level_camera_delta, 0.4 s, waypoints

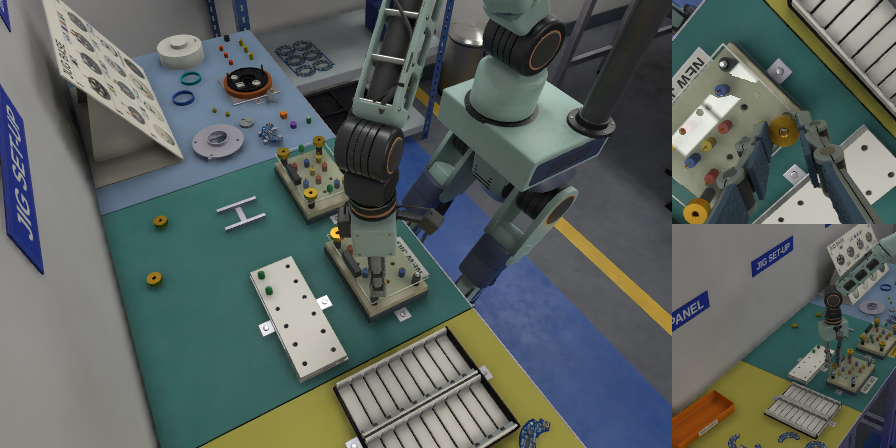R 71 646 423, 11 99 -1, -5 0 -100, 25. Base. Camera 756, 0 77 64, 100 0 0

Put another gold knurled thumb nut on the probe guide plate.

R497514501500500500475 B500500500
